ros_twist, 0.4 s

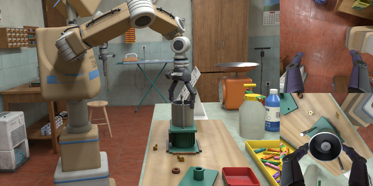R 444 -287 202, 0 0 -100, -50 86 0, 84, tips 0 -53 146, 0 47 147. L 166 714 232, 0 0 -100, 0 -100 0, 126, tips 0 75 146, 0 -74 147. Base. Camera 117 -1365 470, 14 97 -19, 99 -15 -5

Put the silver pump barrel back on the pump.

right_twist: {linear: {x: 0.001, y: 0.000, z: -0.006}, angular: {x: 0.00, y: 0.00, z: 0.00}}
right_gripper: {position: 0.084}
right_thumb: {thumb_x: 0.000, thumb_y: -0.045, thumb_z: 0.000}
right_index: {index_x: 0.000, index_y: 0.058, index_z: 0.005}
left_twist: {linear: {x: 0.000, y: 0.000, z: 0.000}, angular: {x: 0.00, y: 0.00, z: 0.00}}
left_gripper: {position: 0.126}
left_thumb: {thumb_x: 0.000, thumb_y: 0.000, thumb_z: 0.000}
left_index: {index_x: 0.000, index_y: 0.000, index_z: 0.000}
cmd_vel: {linear: {x: 0.000, y: 0.000}, angular: {z: 0.000}}
